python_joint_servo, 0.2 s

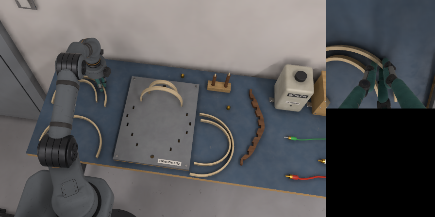R joints -30 27 68 67 -14 52 128, 664 109 6, 0 0 -100, 67 -74 0, 14. Torso joints 849. Base. Camera -140 -319 1400, 46 7 -88, 15 -99 0
arm.servo_j([-0.532, 0.467, 1.194, 1.163, -0.246, 0.915, 2.229])
arm.gripper.move(0.014)
torso.move(0.849)
base.move(0.000, 0.000, 0.000)

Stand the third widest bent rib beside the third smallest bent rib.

arm.servo_j([-0.531, 0.477, 1.128, 1.204, -0.227, 0.941, 2.191])
arm.gripper.move(0.000)
